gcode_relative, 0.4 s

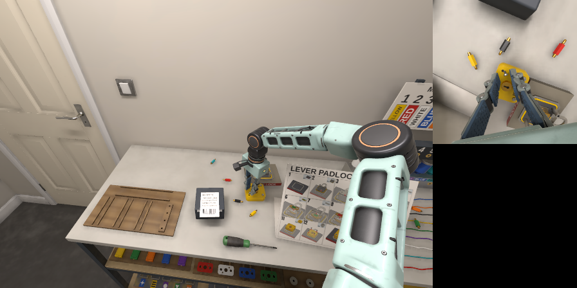R 566 65 72, 0 0 -100, 72 69 0, 24. Base. Camera 4 146 774, 77 10 -63, 13 -99 0

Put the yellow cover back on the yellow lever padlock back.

G91 G1 X1.4 Y0.3 Z-18.8 A0.0 B0.0 C0.6 S24.0
